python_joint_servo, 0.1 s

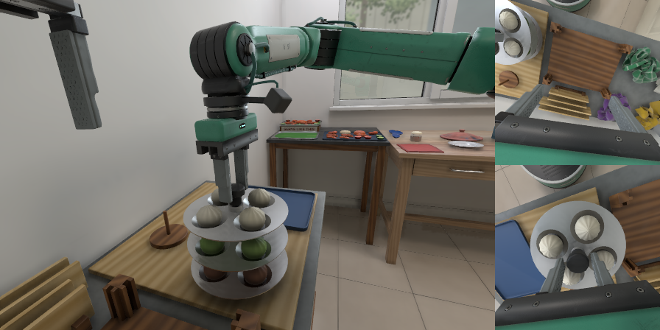R joints 104 22 -102 96 -77 82 -96, 576 -37 1006, -1 0 -100, 21 98 0, 44. L joints 113 36 -97 85 -72 99 -131, 639 205 1151, 0 0 -100, 0 100 0, 110. Torso joints 613. Base. Camera 449 302 1164, 27 -91 -31, -96 -27 -5
right.servo_j([1.822, 0.379, -1.781, 1.671, -1.346, 1.435, -1.675])
right.gripper.move(0.044)
left.servo_j([1.971, 0.627, -1.686, 1.480, -1.261, 1.720, -2.282])
left.gripper.move(0.110)
torso.move(0.613)
base.move(0.000, 0.000, 0.000)

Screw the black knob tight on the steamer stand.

right.servo_j([1.791, 0.382, -1.741, 1.671, -1.374, 1.468, -2.147])
